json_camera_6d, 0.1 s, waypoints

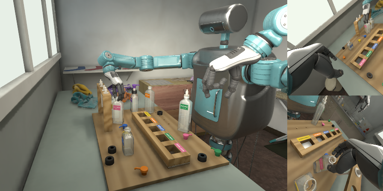R -139 9 970, -2 96 28, 56 24 -79, 38, tips 15 21 124, 24 73 125, 6 73 126. L 209 -6 515, -2 88 47, 100 1 3, 25, tips 15 -19 124, 15 -74 125, 7 -44 74. Base. Camera 447, 2 -96 -28
{"right": {"position": [-0.139, 0.009, 0.970], "rotation": [0.826, -0.146, 0.544, 0.563, 0.240, -0.791], "gripper": 0.038, "thumb": [0.015, 0.021, 0.124], "index": [0.024, 0.073, 0.125], "middle": [0.006, 0.073, 0.126]}, "left": {"position": [0.209, -0.006, 0.515], "rotation": [-0.023, -0.473, 0.881, 0.999, 0.010, 0.032], "gripper": 0.025, "thumb": [0.015, -0.019, 0.124], "index": [0.015, -0.074, 0.125], "middle": [0.007, -0.044, 0.074]}, "base": [0.000, 0.000, 0.000]}

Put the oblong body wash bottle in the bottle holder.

{"right": {"position": [-0.139, 0.016, 0.972], "rotation": [0.833, -0.142, 0.535, 0.554, 0.242, -0.797], "gripper": 0.037, "thumb": [0.015, 0.020, 0.124], "index": [0.024, 0.073, 0.125], "middle": [0.006, 0.074, 0.125]}, "left": {"position": [0.210, -0.006, 0.515], "rotation": [-0.014, -0.479, 0.877, 1.000, 0.012, 0.023], "gripper": 0.025, "thumb": [0.015, -0.018, 0.124], "index": [0.015, -0.074, 0.125], "middle": [0.007, -0.044, 0.074]}, "base": [0.000, -0.001, 0.000]}
